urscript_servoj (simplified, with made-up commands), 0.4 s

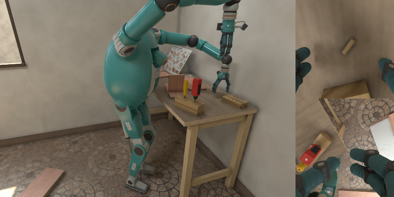R joints 130 53 -106 75 129 -88 119, 509 -155 1171, 0 4 -100, 21 -98 -4, 14, tips 0 -17 146, 12 15 147, -12 15 146. L joints 80 51 -88 61 -84 69 55, 565 309 813, -1 0 -100, 87 49 0, 95, tips 0 57 150, 12 -55 150, -12 -55 150. Torso joints 484. Base. Camera 457 -1122 1325, -30 86 -41, 94 33 1
right: servoj([2.2703, 0.9298, -1.8537, 1.3144, 2.2472, -1.5293, 2.0792])
right: rq_move(226)
right: set_thumb([0.000, -0.017, 0.146])
right: set_index([0.012, 0.015, 0.147])
right: set_middle([-0.012, 0.015, 0.146])
left: servoj([1.3925, 0.8938, -1.5306, 1.0698, -1.4597, 1.2002, 0.9643])
left: rq_move(64)
left: set_thumb([0.000, 0.057, 0.150])
left: set_index([0.012, -0.055, 0.150])
left: set_middle([-0.012, -0.055, 0.150])
set_torso([0.484])
set_base([0.000, 0.000, 0.0000])

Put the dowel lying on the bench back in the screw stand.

right: rq_move(225)
left: rq_move(0)
left: set_thumb([0.000, 0.075, 0.145])
left: set_index([0.012, -0.074, 0.147])
left: set_middle([-0.012, -0.074, 0.147])
set_base([0.000, 0.000, 0.0004])
